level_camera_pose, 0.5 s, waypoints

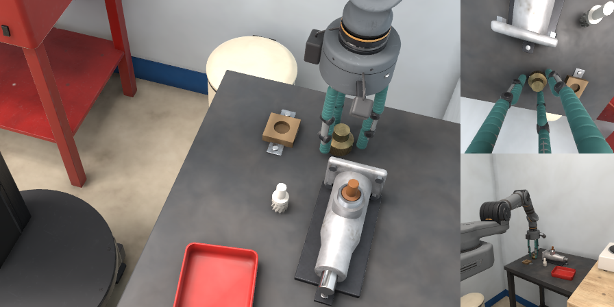R 169 763 619, 0 100 0, -78 0 -62, 52. Camera 792, 0 80 61, 100 0 0
R542691405500600500422500438052

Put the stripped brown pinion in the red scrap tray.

R541668392
